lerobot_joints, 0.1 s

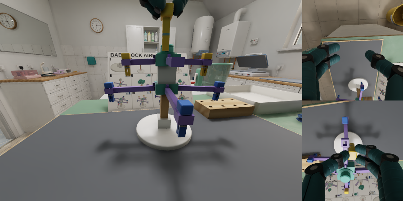R joints 118 54 -67 111 115 -96 0, 363 -60 287, 4 1 -100, 6 100 2, 9, tips 0 -14 145, 12 12 146, -12 12 146. L joints 120 90 -86 95 -67 103 26, 434 376 311, 0 0 -100, 100 -9 0, 46, tips 0 32 145, 12 -31 147, -12 -31 146. Torso joints 470. Base. Head -9 20. Camera 200 -14 211, 93 -14 -34, -15 -99 0
{"right_j1.pos": 117.9, "right_j2.pos": 53.5, "right_j3.pos": -67.4, "right_j4.pos": 111.1, "right_j5.pos": 115.0, "right_j6.pos": -96.3, "right_j7.pos": 0.2, "right_grip.pos": 7, "right_thumb_x.pos": 0.0, "right_thumb_y.pos": -13.9, "right_thumb_z.pos": 144.6, "right_index_x.pos": 11.5, "right_index_y.pos": 12.1, "right_index_z.pos": 146.2, "right_middle_x.pos": -11.5, "right_middle_y.pos": 12.0, "right_middle_z.pos": 146.5, "left_j1.pos": 119.8, "left_j2.pos": 90.1, "left_j3.pos": -85.6, "left_j4.pos": 94.5, "left_j5.pos": -67.2, "left_j6.pos": 103.3, "left_j7.pos": 26.2, "left_grip.pos": 36, "left_thumb_x.pos": 0.0, "left_thumb_y.pos": 31.9, "left_thumb_z.pos": 145.2, "left_index_x.pos": 11.5, "left_index_y.pos": -30.9, "left_index_z.pos": 146.6, "left_middle_x.pos": -11.5, "left_middle_y.pos": -31.1, "left_middle_z.pos": 146.2, "t1.pos": 469.6, "forward.pos": 0.0, "left.pos": 0.0, "turn_left.pos": 0.0, "pan.pos": -8.5, "tilt.pos": 20.1}

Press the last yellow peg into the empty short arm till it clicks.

{"right_j1.pos": 117.4, "right_j2.pos": 54.5, "right_j3.pos": -67.1, "right_j4.pos": 111.7, "right_j5.pos": 115.0, "right_j6.pos": -96.5, "right_j7.pos": -1.2, "right_grip.pos": 0, "right_thumb_x.pos": 0.0, "right_thumb_y.pos": 1.5, "right_thumb_z.pos": 137.5, "right_index_x.pos": 11.5, "right_index_y.pos": 0.1, "right_index_z.pos": 141.2, "right_middle_x.pos": -11.5, "right_middle_y.pos": -2.0, "right_middle_z.pos": 140.4, "left_j1.pos": 119.8, "left_j2.pos": 90.1, "left_j3.pos": -85.6, "left_j4.pos": 94.5, "left_j5.pos": -67.2, "left_j6.pos": 103.3, "left_j7.pos": 26.3, "left_grip.pos": 36, "left_thumb_x.pos": 0.0, "left_thumb_y.pos": 32.5, "left_thumb_z.pos": 145.2, "left_index_x.pos": 11.5, "left_index_y.pos": -31.0, "left_index_z.pos": 146.6, "left_middle_x.pos": -11.5, "left_middle_y.pos": -31.5, "left_middle_z.pos": 146.1, "t1.pos": 469.6, "forward.pos": 0.0, "left.pos": 0.0, "turn_left.pos": 0.0, "pan.pos": -8.5, "tilt.pos": 20.1}
